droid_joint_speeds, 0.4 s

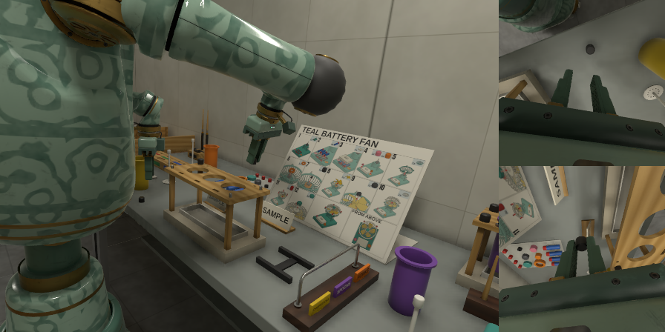R joints 75 27 -80 89 110 -92 -12, 480 -63 190, -4 29 -96, -99 -15 -1, 17. L joints 49 53 -80 129 86 -104 76, 298 205 97, 0 0 -100, 52 85 0, 29. Torso joints 407. Base. Camera -97 -669 395, 66 71 -26, 74 -66 7

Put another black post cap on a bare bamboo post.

[-0.10, 0.63, 0.07, 0.60, 0.22, -0.16, -0.52, 1.00, -0.27, 0.11, -0.03, -0.15, -0.40, 0.38, -0.34, 0.74, 0.000, 0.000, 0.000, 0.000]
